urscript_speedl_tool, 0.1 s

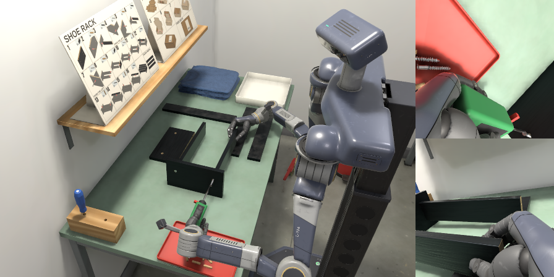R 130 1039 1326, -38 54 -76, -93 -25 28, 8, tips 22 37 123, 22 61 126, 2 57 125, -13 54 121, -27 56 108. L -29 1000 841, 31 5 95, 27 -96 -3, 35, tips 16 -24 124, 22 -74 125, 6 -74 126, -12 -67 122, -28 -68 109. Base. Camera 1093, 0 62 79, 100 0 0

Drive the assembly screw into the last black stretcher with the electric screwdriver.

speedl(in_tool([0.000, 0.000, 0.000, 0.00, 0.00, 0.00]), a=5) # right
rq_move(255) # right
set_thumb([0.000, 0.000, 0.000]) # right
set_index([0.000, 0.000, 0.000]) # right
set_middle([0.000, 0.000, 0.000]) # right
set_ring([0.000, 0.000, 0.000]) # right
set_little([0.000, 0.000, 0.000]) # right
speedl(in_tool([0.000, 0.000, 0.000, 0.00, 0.00, 0.00]), a=5) # left
rq_move(202) # left
set_thumb([0.000, 0.000, 0.000]) # left
set_index([0.000, 0.000, 0.000]) # left
set_middle([0.000, 0.000, 0.000]) # left
set_ring([0.000, 0.000, 0.000]) # left
set_little([0.000, 0.000, 0.000]) # left
set_base([0.000, 0.000, 0.00])
